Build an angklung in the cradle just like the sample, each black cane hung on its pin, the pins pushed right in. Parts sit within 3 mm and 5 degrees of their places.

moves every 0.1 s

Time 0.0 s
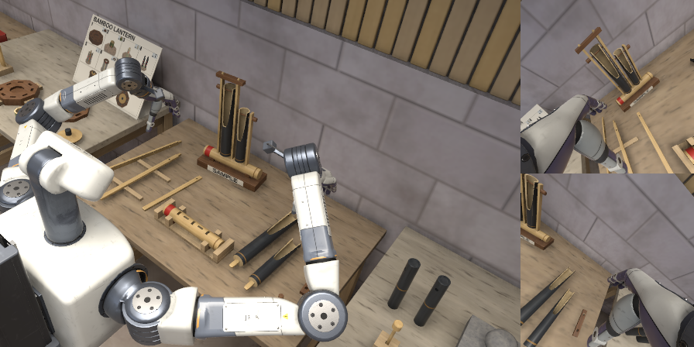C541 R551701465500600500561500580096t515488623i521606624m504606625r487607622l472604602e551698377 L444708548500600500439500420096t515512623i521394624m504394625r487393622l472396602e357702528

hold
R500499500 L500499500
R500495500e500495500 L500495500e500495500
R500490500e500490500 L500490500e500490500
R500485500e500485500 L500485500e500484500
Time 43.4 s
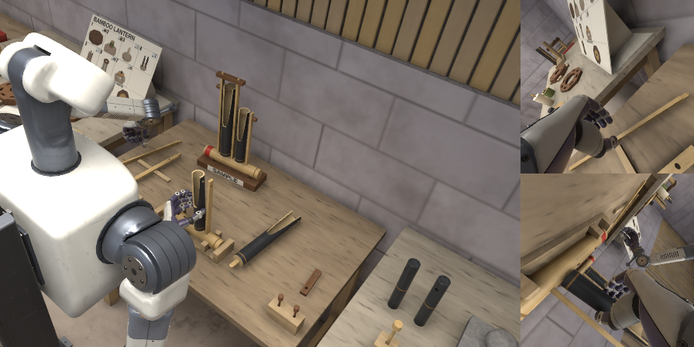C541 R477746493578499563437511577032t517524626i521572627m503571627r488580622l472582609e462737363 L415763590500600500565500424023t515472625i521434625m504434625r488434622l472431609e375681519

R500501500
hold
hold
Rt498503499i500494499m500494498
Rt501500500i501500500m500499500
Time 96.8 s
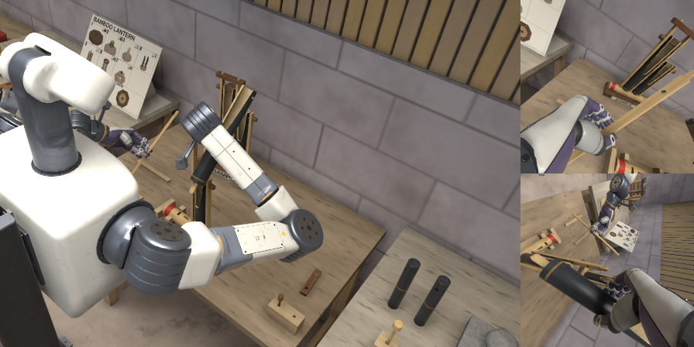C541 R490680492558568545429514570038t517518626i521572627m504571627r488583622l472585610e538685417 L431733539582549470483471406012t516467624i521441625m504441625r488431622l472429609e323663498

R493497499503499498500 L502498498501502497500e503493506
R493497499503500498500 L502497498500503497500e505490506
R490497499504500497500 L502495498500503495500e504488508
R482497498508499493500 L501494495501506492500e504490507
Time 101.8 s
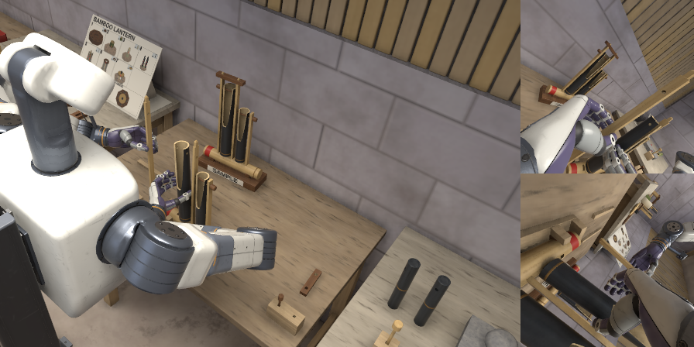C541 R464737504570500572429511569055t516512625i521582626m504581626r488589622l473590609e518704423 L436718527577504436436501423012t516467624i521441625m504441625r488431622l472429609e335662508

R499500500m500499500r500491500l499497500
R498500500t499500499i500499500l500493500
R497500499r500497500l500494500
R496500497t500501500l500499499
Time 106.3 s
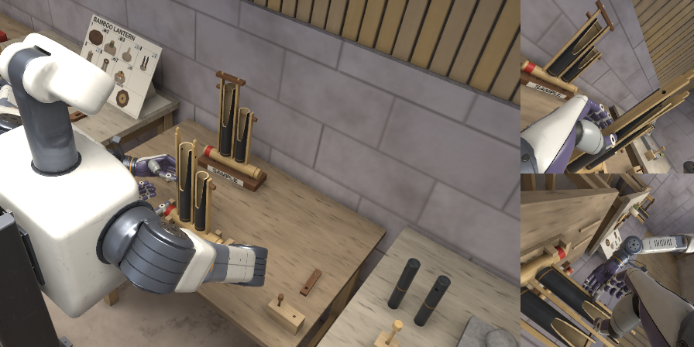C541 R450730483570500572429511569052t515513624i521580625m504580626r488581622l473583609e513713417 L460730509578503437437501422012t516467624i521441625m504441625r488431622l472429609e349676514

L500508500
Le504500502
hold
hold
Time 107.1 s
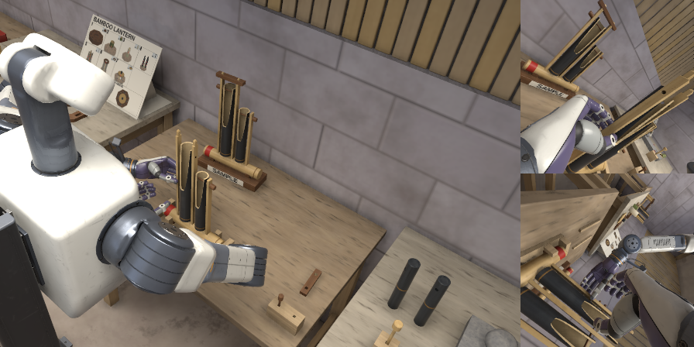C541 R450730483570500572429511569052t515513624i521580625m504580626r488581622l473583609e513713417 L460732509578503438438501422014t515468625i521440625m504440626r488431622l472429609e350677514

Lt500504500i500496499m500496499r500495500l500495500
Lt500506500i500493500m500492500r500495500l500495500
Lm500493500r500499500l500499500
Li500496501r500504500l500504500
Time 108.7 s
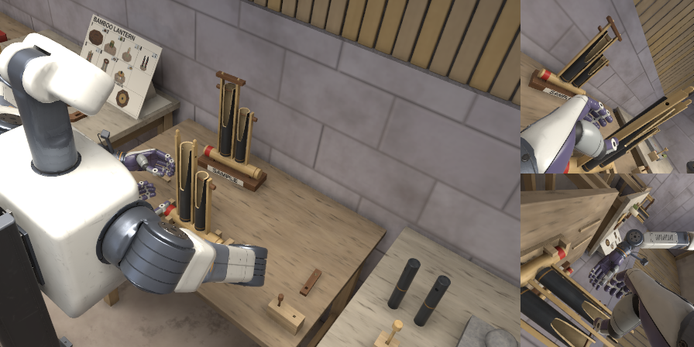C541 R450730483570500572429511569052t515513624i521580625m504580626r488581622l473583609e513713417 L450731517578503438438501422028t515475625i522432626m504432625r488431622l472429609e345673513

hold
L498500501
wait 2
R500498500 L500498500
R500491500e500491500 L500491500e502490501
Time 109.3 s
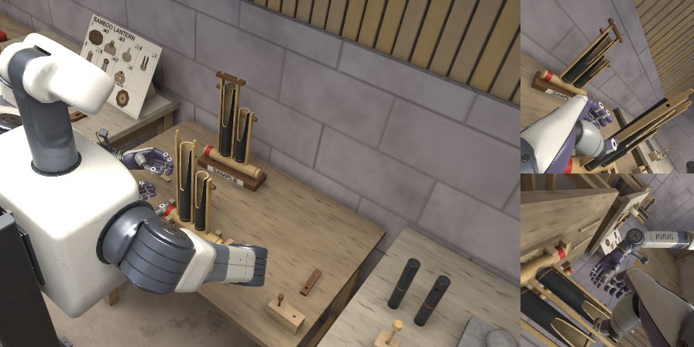C541 R450730483570500572429511569052t515513624i521580625m504580626r488581622l473583609e513713417 L449731518578503438438501422028t515475625i522432626m504432625r488431622l472429609e344673512

R500484500e500483499 L500483500e502482501
R500480499e500479499 L501479500e503479501
R500485499e500483499 L500484499e502484501
R500491500 L500492500e502492501
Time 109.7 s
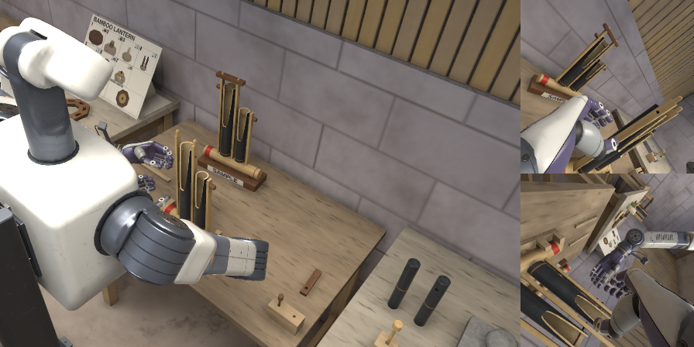C541 R450723483570500572429511569052t515513624i521580625m504580626r488581622l473583609e513706417 L449724518578503438438501422028t515475625i522432626m504432625r488431622l472429609e345665513

Le500498500
hold
hold
hold
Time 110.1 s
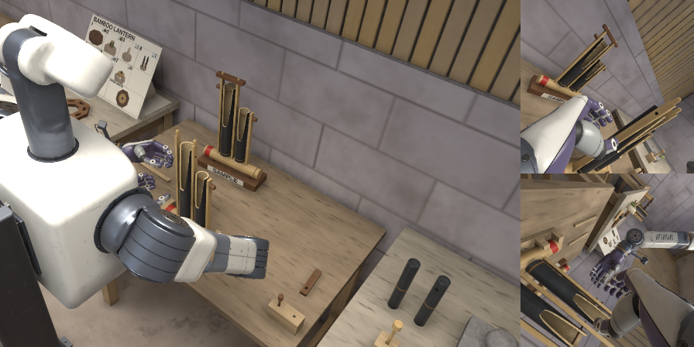C541 R450722483570500572429511569052t515513624i521580625m504580626r488581622l473583609e513706417 L449724518578503438438501422028t515475625i522432626m504432625r488431622l472429609e345665513

hold
R508493497499503505500t500512500i500488500m500487499r500488500l500487500 Li499499500r500499500l500499500
R516485495497505510500
R523479493495508514500t500511500i500488500m500488499r500488500l500488500
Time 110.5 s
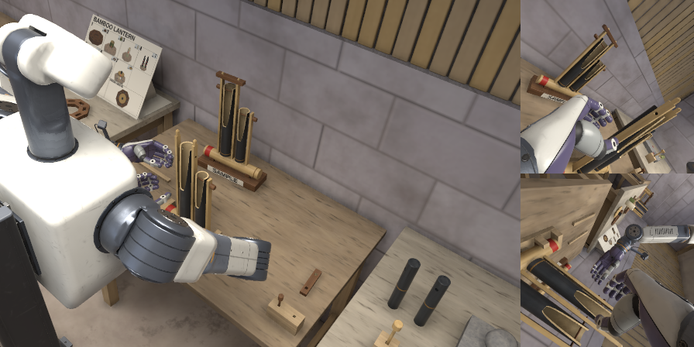C541 R453720482572506569430508571035t515521624i521571625m504571625r487572622l472573609e515706415 L449724518578503438438501422028t515475625i521431626m504432625r488431622l472429609e345665513

R525476492495508516500t500503500i500495500
R526475492495509517500t500502500i500497500e515496490
R527474492495509517500t500503500i500499500
R527474492494510517500t501506499i500496499m500499500 L500500500
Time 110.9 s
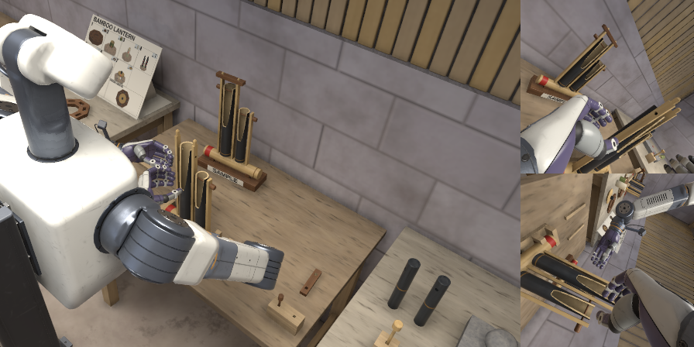C541 R462712478575524561437499578026t515525624i521566625m504566625r488567622l472569609e521704410 L449724518578503438438501422029t515475625i521431626m504432625r488430622l472428609e345665513

R525476493494509516500t500502500i501500500m500500501
R517484495497506511500t501506499i500496499m500498500 Le496506496
Rt500499500i500502500m501500500 Le493509493
Le491511491
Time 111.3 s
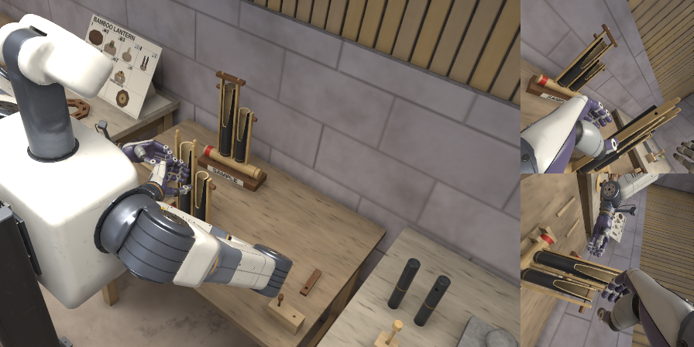C541 R470705475575542552446492584018t516531624i521563625m504565625r488566622l472568609e524704407 L449724518578503438438501422029t515475625i521431626m504432625r488430622l472428609e344667511

Rt499497501i500503501m500501500 Le491511491
Le492511491
Le492511491
Le493511491
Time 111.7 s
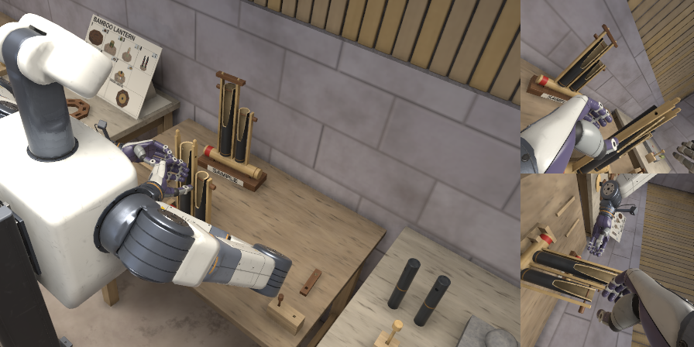C541 R470705475575541552446492584023t515528625i521566626m504566625r488566622l472568609e524704407 L449724518578503438438501422029t515475625i521431626m504432625r488430622l472428609e340671508

R503497499499501502500 L499501496e492511490
R513488498497504508500 L496504487e491509489
R524481497495507513500 L492508475499500499500
R531477496494509517500 L489512461
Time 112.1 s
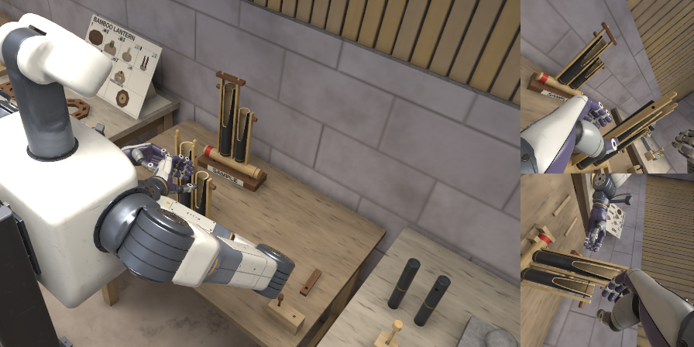C541 R475702474573550547451490587023t515528625i521566626m504566625r488566622l472568609e526703405 L447725514578502438438501422029t515475625i521431626m504432625r488430622l472428609e336674504

R533477497494509517500 L490514451499499499500
R534477499494509517500e515491492 L497515444499499499500
R534478501495509517500e515489493 L509514445
R536478503495509517500 L525511450499500499500
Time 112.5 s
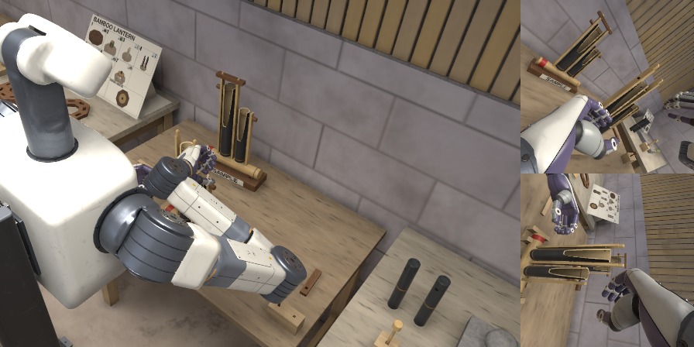C541 R487694472564569535465486593023t515528625i521566626m504566625r488566622l472568609e531700402 L445731493579501439439500421029t515475625i521431626m504432625r488430622l472428609e333678499

R538479504494509517500 L538507456
R539481506494509517500 L545504461
R540481507494510517500 L548503463
R540481508495510518500 L549503465501501500500e528538490
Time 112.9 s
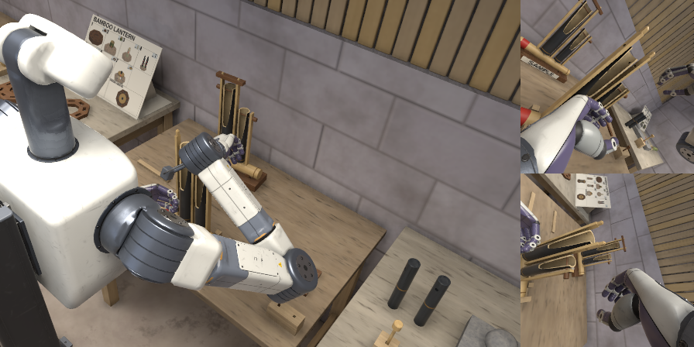C541 R502686473549584522480486597023t515528625i521566626m504566625r488566622l472568609e536696399 L461733476579500439439500421029t515475625i521431626m504432625r488430622l472428609e340692496

R540481508495509517500 L550502467504502501500e531537489
R541482508494509517500 L550502468508505503500
R541482508494509517500 L549502470512508504500
R541482508494509517500e516479497 L544502474516510505500
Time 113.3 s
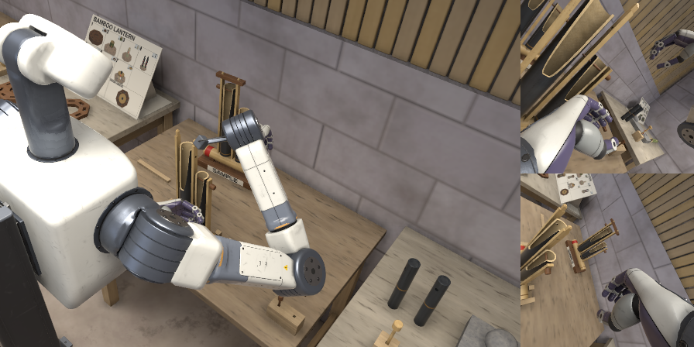C541 R517680475529595511495490599023t515528625i521566626m504566625r488566622l472568609e539692398 L479734463575507434434506425029t515475625i521431626m504432625r488430622l472428609e353706491

R541482508495509517500e519474495 L539502479517511505500
R541482508495509517500e520470493 L534501483518511505500
R537484507495508516500e514476496 L530501485518511505500
R529487505496507512500 L527501487518511505500
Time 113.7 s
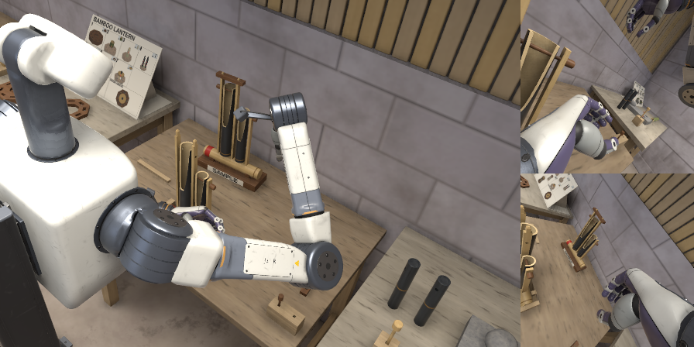C541 R532673477507600502509497600023t515528625i521566626m504566625r488566622l472568609e546682396 L493735454564528428423518439029t515475625i521431626m504432625r488430622l472428609e366710492

R519492503498504507500 L525501488518511505500
R508497502499502503500 L524501489517511505500e529502506
L524501489517511505500e531501506
L524500488517511505500e533498508
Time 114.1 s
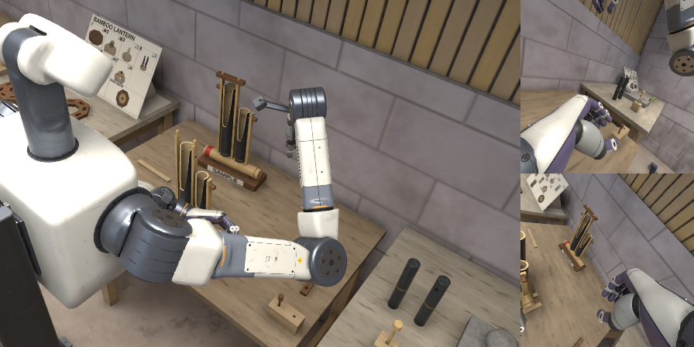C541 R537671478500600500513500599023t515528625i521566626m504566625r488566622l472568609e547680396 L502737449550548428414526457029t515475625i521431626m504432625r488430622l472428609e378711494

L524500488518511505500
L523501489518511505500
L523501488518511505500
L524501488517511505500
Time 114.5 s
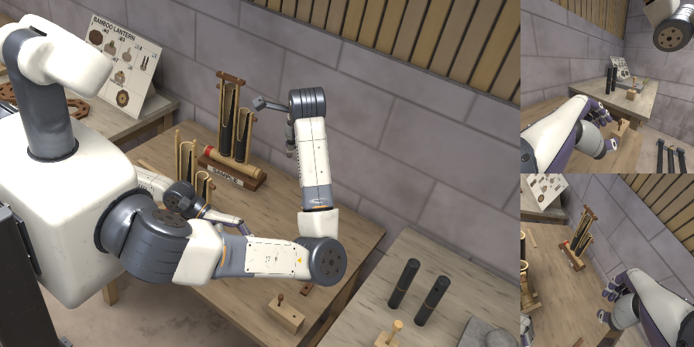C541 R536671478500600500513500599023t515528625i521566626m504566625r488566622l472568609e547680397 L510738444536568436407529478029t515475625i521431626m504432625r488430622l472428609e393708497

L524500487517511505500
L524501488517511505500
L524501487518511505500
L524501487518511505500
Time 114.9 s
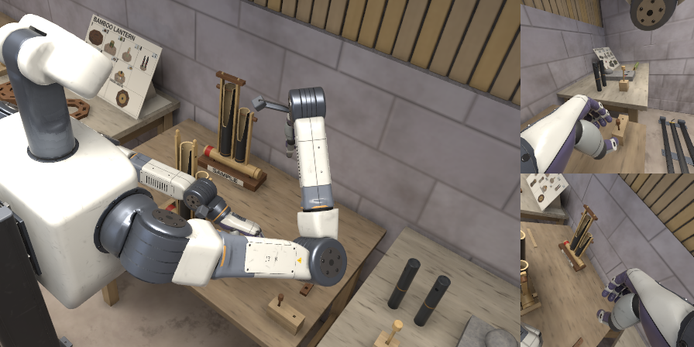C541 R536671478500600500513500599023t515528625i521566626m504566625r488566622l472568609e547680397 L519739439523583449404526499029t515475625i521431626m504432625r488430622l472428609e410701498

L523501486518511505500
L523502486517511505500
L523502486517511504500
L524501487517511504500
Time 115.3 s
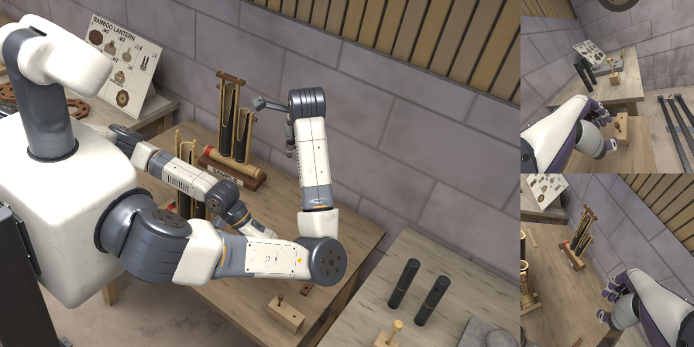C541 R536671478500600500513500599023t515528625i521566626m504566625r488566622l472568609e547680397 L528740434512594468404519519029t515475625i521431626m504432625r488430622l472428609e427693495

L524501486517511505500
L524502486518511505500
L522502486517511504500e537483475
L519502488515509504500e529491473
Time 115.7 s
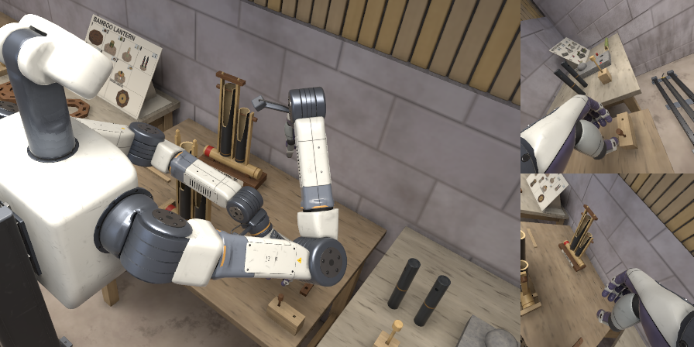C541 R536671478500600500513500599023t515528625i521566626m504566625r488566622l472568609e547680397 L536741429503599490407507537029t515475625i521431626m504432625r488430622l472428609e443685487

L514501491511507503500
L508500495
L503500499503501500500
L500500501501500500500
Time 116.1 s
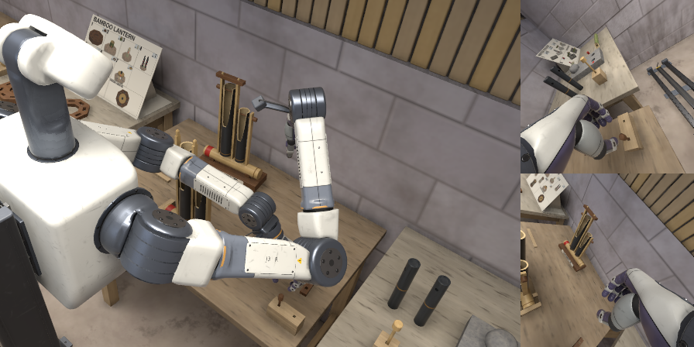C541 R536671478500600500513500599023t515528625i521566626m504566625r488566622l472568609e547680397 L540742427500600500410500543029t515475625i521431626m504432625r488430622l472428609e448683480

hold
L500500500
hold
hold
L501510501
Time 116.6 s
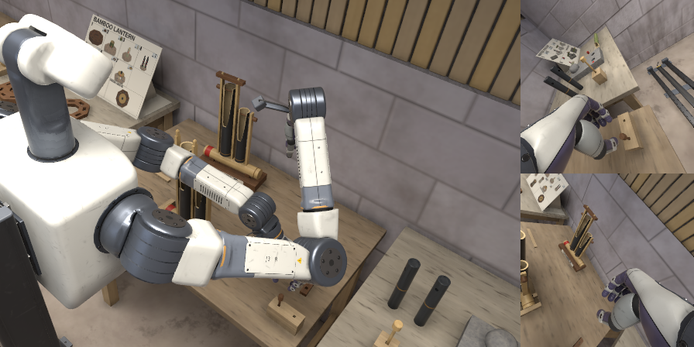C541 R536671478500600500513500599023t515528625i521566626m504566625r488566622l472568609e547680397 L540742427500600500410500543029t515475625i521431626m504432625r488430622l472428609e448683480

L501520501
L501526501499500500500
L501525501
L501520501
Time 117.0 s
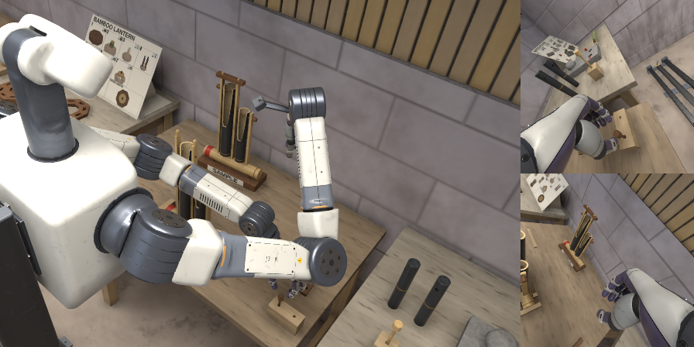C541 R536671478500600500513500599023t515528625i521566626m504566625r488566622l472568609e547680397 L540750428500600499410500543029t515475625i521431626m504432625r488430622l472428609e448687477

L500515500e498510492
L500511500e497511492
L500511500e497511492
L500511500
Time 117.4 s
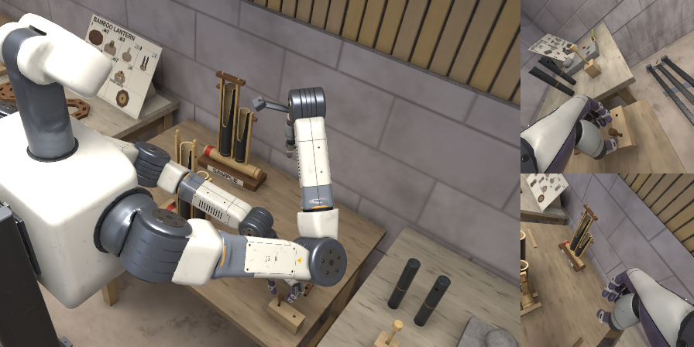C541 R536671478500600500513500599023t515528625i521566626m504566625r488566622l472568609e547680396 L540755428500600499410500543029t515475625i521431626m504432625r488430622l472428609e446691474

L500511500
L500507500
hold
hold
hold
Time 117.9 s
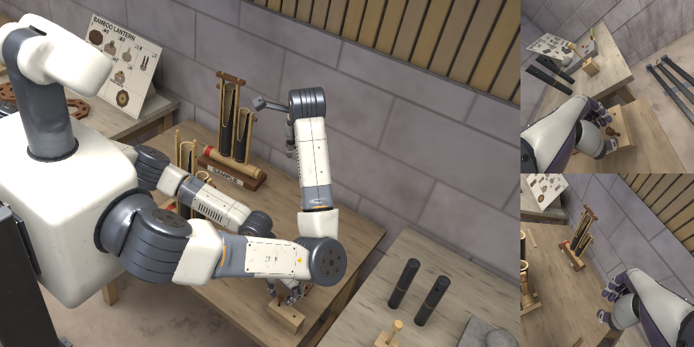C541 R536671478500600500513500599023t515528625i521566626m504566625r488566622l472568609e547680396 L541758428500600499410500543029t515475625i521431626m504432625r488430622l472428609e446693473

Lt501489500i501508501m500509501
hold
Li500508500m500509500
Li500507499m500505499
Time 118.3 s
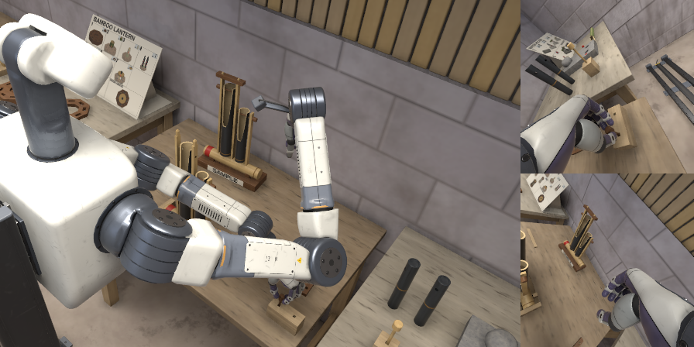C541 R536671478500600500513500599023t515528625i521566626m504566625r488566622l472568609e547680396 L540758428500600499410500543010t516465625i521439626m504440626r488430622l472428609e446693473

Lt500498500m500504499
Lt499496499i500503499m500506498
Lt499495499m500507498
Lt499493498i499501499m500508497
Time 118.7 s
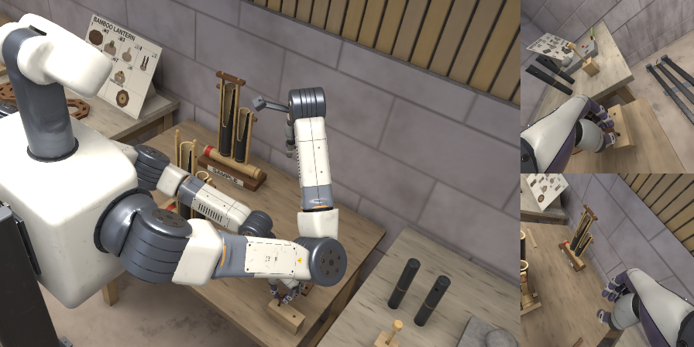C541 R536671478500600500513500599023t515528625i521566626m504566625r488566622l472568609e547680396 L540758428500600499410500543008t516465625i521443626m504443626r488430622l472428609e446693473

Lt499491497i499502499
Lt498489495m500507496
Lt498488495m501506496
hold
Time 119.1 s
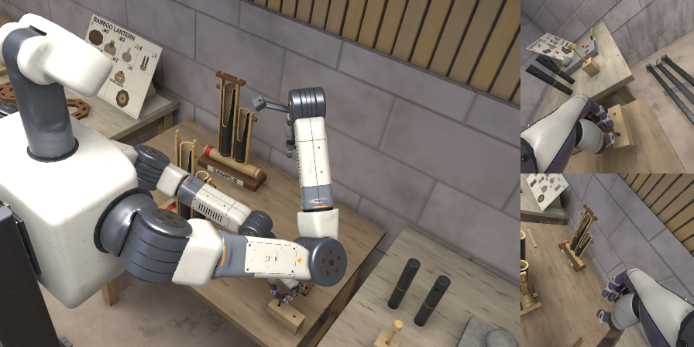C541 R536671478500600500513500599023t515528625i521566626m504566625r488566622l472568609e547680396 L540758428500600499410500543006t516464624i520443625m503443625r488430622l472428609e446693473

hold
L500492500
L500483500t496500501i501501500m500501500
L500476500t495500501i501502500
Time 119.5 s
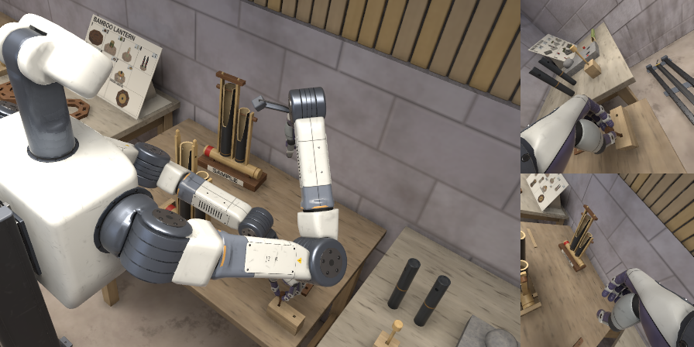C541 R536671478500600500513500599023t515528625i521566626m504566625r488566622l472568609e547680396 L540754428500600499410501543008t515465625i521443625m504442626r488430622l472428609e446692474

L500475500t495499501i501502500m500502500
L500474500t497496500m501504499
L500475500t499493499m501506499
L500478500t500491497i499499500m501508498
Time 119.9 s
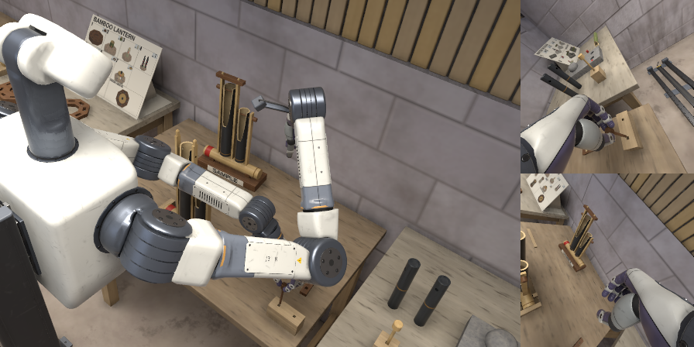C541 R536671478500600500513500599023t515528625i521566626m504566625r488566622l472568609e547680396 L540744428500600500410501543008t512465626i522444625m504441627r488430622l472428609e447688478

L500483500
L500490500
Lt500497498m499502497
Lt500495497
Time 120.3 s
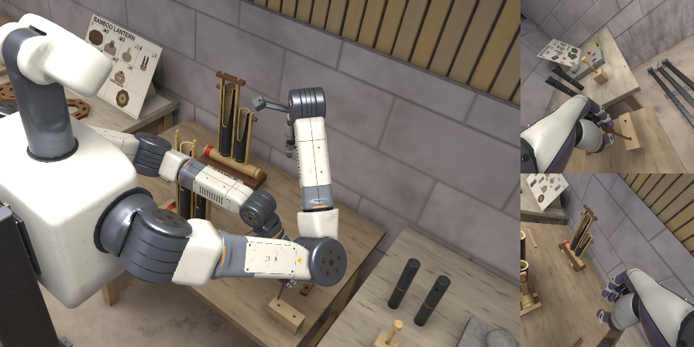C541 R536671478500600500513500599023t515528625i521566626m504566625r488566622l472568609e547680396 L540741428500600499410500543008t512465625i521443626m504441626r488430622l472428609e447687479

Lt501494496i500501500m498501497
Lt501492496m500504496
L496499503497498499500t501492497i501503499m501507496
L488497507492494498500t501492499i501504499m502509497
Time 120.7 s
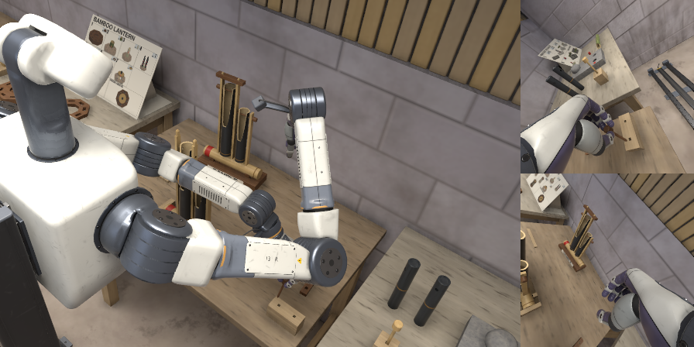C541 R537671478500600500513500599023t515528625i521566626m504566625r488566622l472568609e547680396 L540741428501600497409502541006t513463623i522443626m503441624r488430622l472428609e446687479

L481495512487491497500e471513524
L477494515484490496500e466509530
L475495515483489495500e463508530
L475495515483489495500t499499500i498499499m500502500
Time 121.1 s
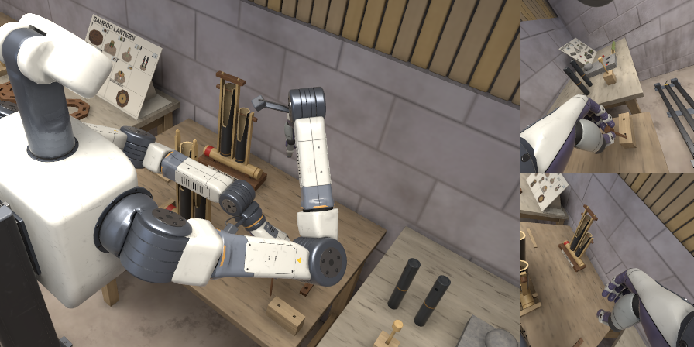C541 R536671478500600500513500599023t515528625i521566626m504566625r488566622l472568609e547680396 L531738433508597477405514526006t514464624i522444626m504442625r488430622l472428609e434691490

L475495514483489495500i497499499m501503500
L476495514483489496500t499498500i497499499m501505500
L476495514483489496500t499496500i498500500m501506500
L476495514483489495500t499493499i499502500m500507498
